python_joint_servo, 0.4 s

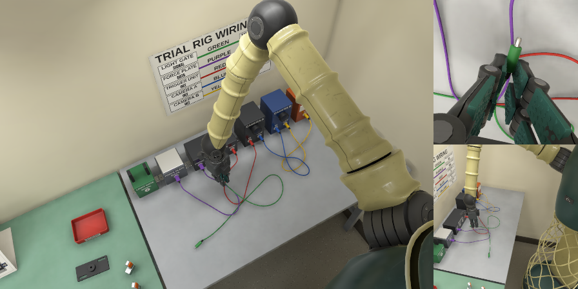R joints 121 37 1 110 116 22 -124, 581 -439 82, -7 3 -100, -41 -91 0, 11. Torso joints 831. Base. Camera 300 115 1264, 25 -49 -83, -93 -35 -7
arm.servo_j([2.111, 0.643, 0.022, 1.926, 2.025, 0.387, -2.167])
arm.gripper.move(0.011)
torso.move(0.831)
base.move(0.000, 0.000, 0.000)

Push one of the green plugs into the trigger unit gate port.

arm.servo_j([2.072, 0.708, 0.040, 1.817, 2.122, 0.423, -2.082])
arm.gripper.move(0.000)
torso.move(0.830)
